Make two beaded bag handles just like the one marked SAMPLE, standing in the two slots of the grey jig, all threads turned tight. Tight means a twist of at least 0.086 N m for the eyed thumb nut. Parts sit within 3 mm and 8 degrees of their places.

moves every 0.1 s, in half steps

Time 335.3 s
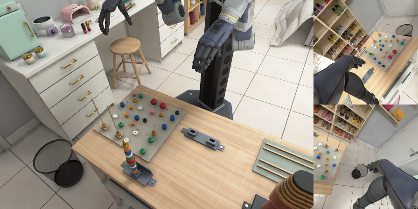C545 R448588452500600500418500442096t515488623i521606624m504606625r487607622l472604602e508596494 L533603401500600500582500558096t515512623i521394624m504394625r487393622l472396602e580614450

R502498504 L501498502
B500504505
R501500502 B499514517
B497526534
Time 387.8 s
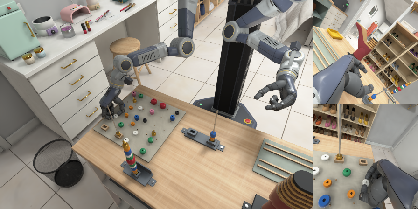C545 R436662392514596476415500447008t517529606i518560608m506543574r490540566l478539559e515622461 L572621362407518468468500595021t515479625i515428625m506456574r490460566l478461560e579616474

Rt501503498i501497497m500500497r500500497l501500497
Rt501505499i501496498
Ri501495498m500500497r500500497l501500497
Rm500500497r500500497l500500498
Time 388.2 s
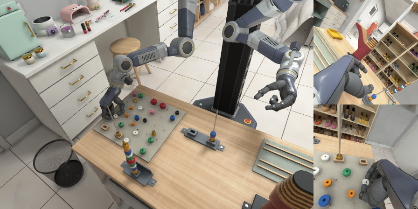C545 R436662392514596476415500447007t518530607i518561608m506544571r490540562l479539556e515622461 L572621362407518468468500595021t515479625i515428625m506456574r490460566l478461560e579616474

Rm500500497l500500498
R503496501t499503498m500500497r500500497l500500498
R503476501e502492488
R504452500m500500497r500501498l500501498
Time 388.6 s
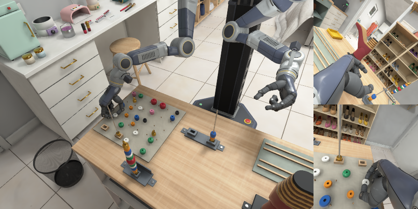C545 R436658392514596476415500447007t518530607i518561608m506544567r490540559l479539554e516622460 L572621362407518468468500595021t515479625i515428625m506456574r490460566l478461560e579616474

R521430494
R544422486
R568434477m500501499r500501499l500501499
R585452470499500498500
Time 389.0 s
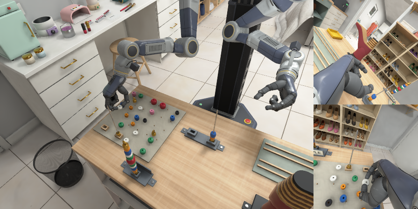C545 R448644388514596476415499448007t518530607i518561609m506544565r490541558l478541552e520622458 L572621362407518468468500595021t515479625i515428625m506456574r490460566l478461560e579616474

R592462467
R595464468499500498500
R595464468
R592464467
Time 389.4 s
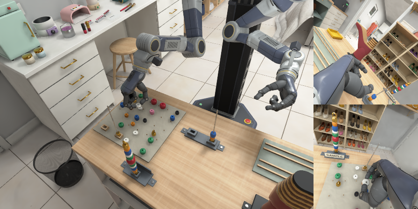C545 R469636381515596475415500448007t518530607i518561609m506545565r490542557l478541552e528623459 L572621362407518468468500595021t515479625i515428625m506456574r490460566l478461560e579616474

R592464467
R593464469499500498500e535494490
R593464469e536490488
R592464467497498499500e533488486
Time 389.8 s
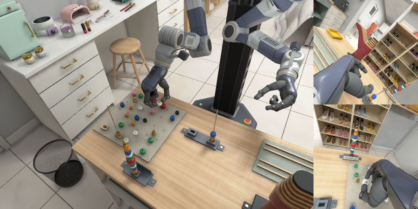C545 R489628373515595475415500448007t518530607i518561609m506545565r490542557l478541552e536622458 L572621362407518468468500595021t515479625i515428625m506456574r490460566l478461560e579616474

R592462467
R593464469499500498500
R593464469
R593464469
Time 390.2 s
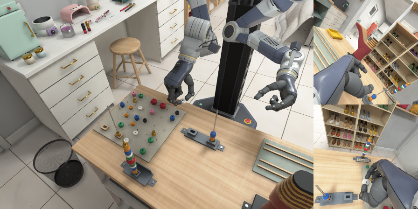C545 R510620366516595474415500448007t518530607i518561609m506545565r490542557l478541552e543619454 L572621362407518468468500595021t515479625i515428625m506456574r490460566l478461560e579616474

R593464469
R589466468499500498500
R576474463
R560486461
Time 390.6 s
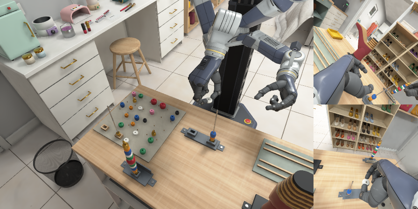C545 R529614358517595474415500448007t518530607i518561609m506545565r490542557l478541552e550612450 L572621362407518468468500595021t515479625i515428625m506456574r490460566l478461560e579616474

R541498462
R526504468
R512504482
hold
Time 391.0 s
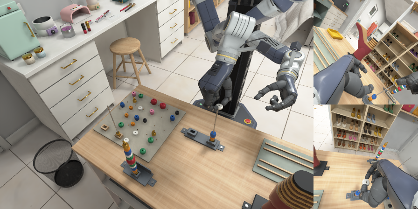C545 R534615352517595474415501448007t518530607i518561609m506545565r490542557l478541552e551608446 L572621362407518468468500595021t515479625i515428625m506456574r490460566l478461560e579616474

hold
hold
R499498503498500501500
hold
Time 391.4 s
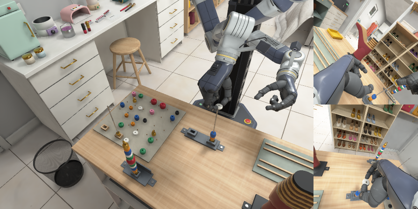C545 R533615352516595473415500448007t518530607i518561609m506545565r490542557l478541552e551609446 L572621362407518468468500595021t515479625i515428625m506456574r490460566l478461560e579616473

R501502502
R499506503
R499508503
R499508503
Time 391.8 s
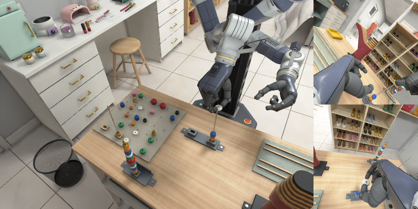C545 R533616352516595473415500448007t518530607i518561609m506545565r490542557l478541552e551609447 L572621362407518468468500595021t515479625i515428625m506456574r490460566l478461560e579616473

R501510502
R501510502
R499510503
R499510503
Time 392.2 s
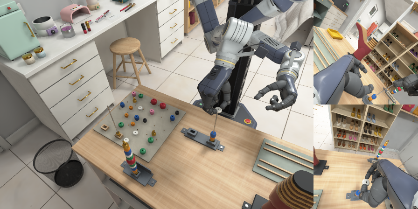C545 R533619352516595473415500448007t518530607i518561609m506545565r490542557l478541552e551610448 L572621362407518468468500595021t515479625i515428625m506456574r490460566l478461560e579616473

R499508503
R501506502
R501504502
hold
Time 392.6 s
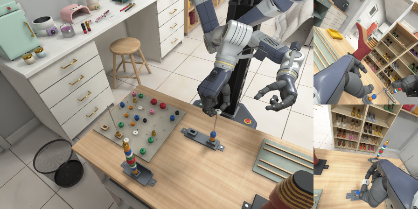C545 R533620352516595473415500448007t518530607i518561609m506545565r490542557l478541552e551611448 L572621362407518468468500595021t515479625i515428625m506456574r490460566l478461560e579616473

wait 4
R500498504
hold
hold
hold
R499516503
R499538503
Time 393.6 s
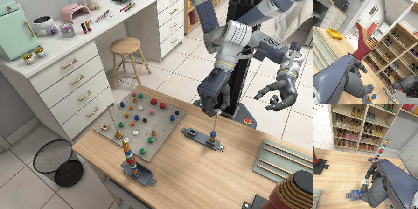C545 R533621352516595473415500448007t518530607i518561609m506545565r490542557l478541552e550612449 L572621362407518468468500595021t515479625i515428625m506456574r490460566l478461560e579616473

R499560503
R499572503
R499578503
R501574502
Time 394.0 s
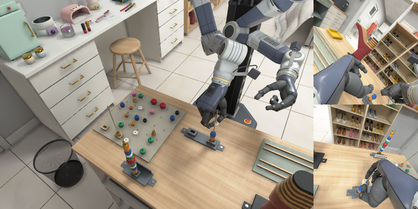C545 R533637352516595473415500448007t518530607i518561609m506545565r490542557l478541552e548617454 L572621362407518468468500595021t515479625i515428625m506456574r490460566l478461560e579616473

R501556502
R501536502i501496498
R501518502t500501499i500499499
Rt500499500i500501500
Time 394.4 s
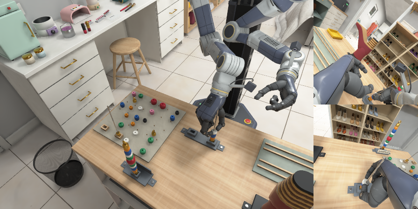C545 R533646352517595473415500448007t518531607i518561609m506545565r490542557l478541552e547619457 L572621362407518468468500595021t515479625i515428625m506456574r490460566l478461560e579616473

R499498503t500497501i500502500
Rt500496501i500504500
Rt500492501i499509500m500499503r500500502l500499502
Rt499494500m500499506r500498503l501498503
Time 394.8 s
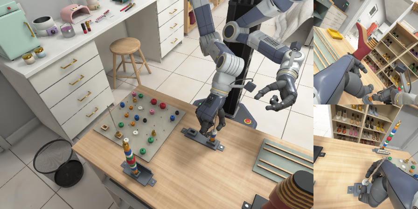C545 R533646352516595473415500448014t518526608i518566608m506544565r490542558l478541552e547619457 L572621362407518468468500595021t515479625i515428625m506456574r490460566l478461560e579616473

Rt499497499i499505499m500500506r500499506l501498505
Rm500500506
Rr500500504l500500503
Rt500500499l500500502
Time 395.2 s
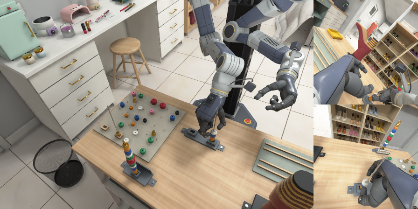C545 R533646352516595473415500448020t517523607i517571608m506544573r490540564l479539558e547619457 L572621362407518468468500595021t515479625i515428625m506456574r490460566l478461560e579616473

Rm500500501r500500502l500500502
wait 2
Rt500500501i499501502
Rt501495509i498508511
Rt501483517i498521517
Rt501473516i499527513
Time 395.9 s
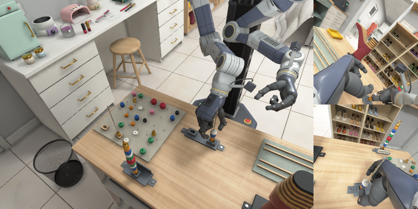C545 R533646352516595473415500448031t518516616i515582620m506544574r490540566l479539559e547619457 L572621362407518468468500595021t515479625i515428625m506456574r490460566l478461560e579616473

Rt501472507i501520505
Rt498483500i501509500
Rt497492498i500505498
hold
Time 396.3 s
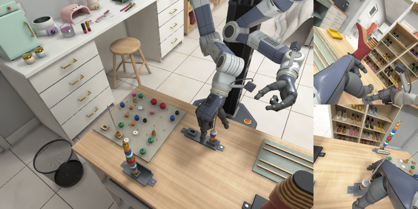C545 R533646352516595473415500448069t516489623i515603625m506544574r490540566l479539559e547619457 L572621362407518468468500595021t515479625i515428625m506456574r490460566l478461560e579616473

Ri500503499
hold
hold
hold
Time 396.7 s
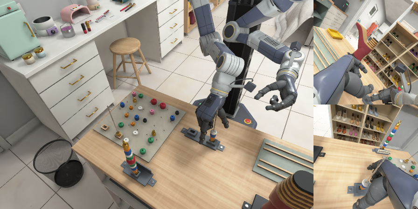C545 R533646352516595473415500448071t515488623i515605624m506544574r490540566l479539559e547619457 L572621362407518468468500595021t515479625i515428625m506456574r490460566l478461560e579616473

R493494514t500513502i500492502
R485488528t500517502i500489502e502510516
R474484537t500515501i500488501e500514522
R460482536t500510500i500489500
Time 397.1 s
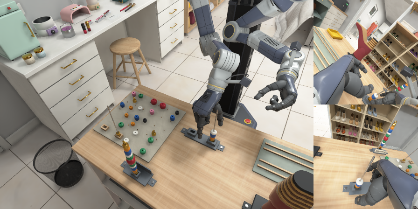C545 R530644357516595473415500448050t515503625i515594626m506544574r490540566l479539559e547621460 L572621362407518468468500595021t515479625i515428625m506456574r490460566l478461560e579616473

R441488520499500498500t500511500i500490500
R427494502t500513500i500489500
R423498490497500499500t500511500i500490500
R423500486t500508500i500489500
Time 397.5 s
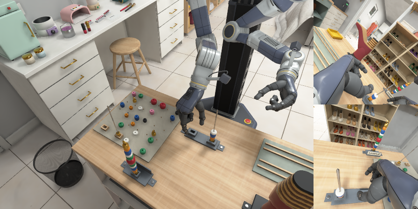C545 R515643358518594472415500448030t515517625i515580626m506544574r490540566l479539559e543622459 L572621362407518468468500595021t515479625i515428625m506456574r490460566l478461560e579616473

R426500487497500499500t500500499i500498499
R426498487t500506499i500493499m500500498r500500498l500500498
R423500486497500499500t500499500i500498500m500500501r499500500l501500500
R423500486t500503500i500494500m500500499r499500500
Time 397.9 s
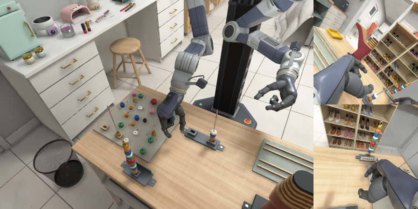C545 R498643354519594471415501447021t515522624i515573625m506544573r490540565l479539558e537619454 L572621362407518468468500595021t515479625i515428625m506456574r490460566l478461560e579616473

R424500488496500500500t499500500i500499500m500500501r500500501l500500501
R426500487t500504499i500496499
R424500488t500500501i500501500
R426500487497500499500t500499500
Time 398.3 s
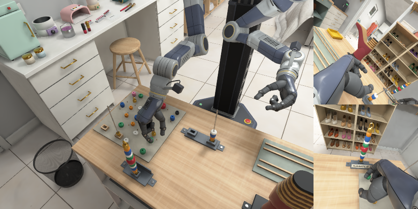C545 R480643350519593469415500447018t515523624i515570625m506543574r490540566l479539559e529614448 L572621362407518468468500595021t515479625i515428625m506456574r490460566l478461560e579616474

R435510488
R447522491
R471526497498502501500
R494524500
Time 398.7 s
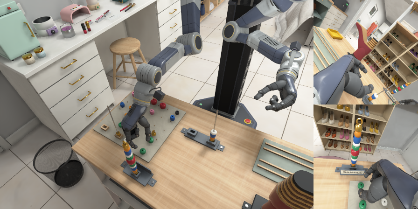C545 R469648348520593469415501447021t515522624i515572625m506543574r490540566l479539559e522611445 L572621362407518468468500595021t515479625i515428625m506456574r490460566l478461560e579616474

R503514501
hold
hold
R499514498
